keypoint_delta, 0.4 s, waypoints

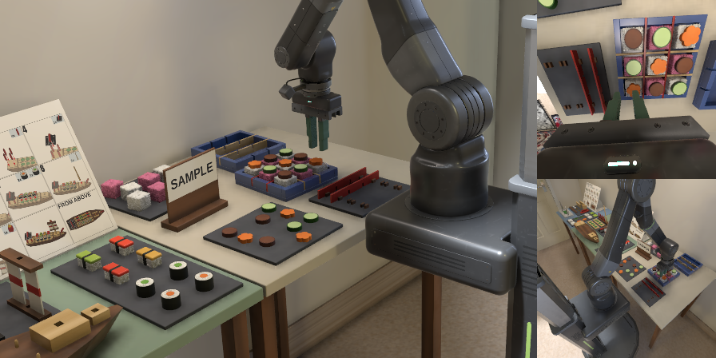R 70 703 1909, 0 100 0, -72 0 70, 21. Base. Camera 800, -2 38 93, 100 6 0

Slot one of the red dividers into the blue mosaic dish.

R548537450502501499502501499 B500500500
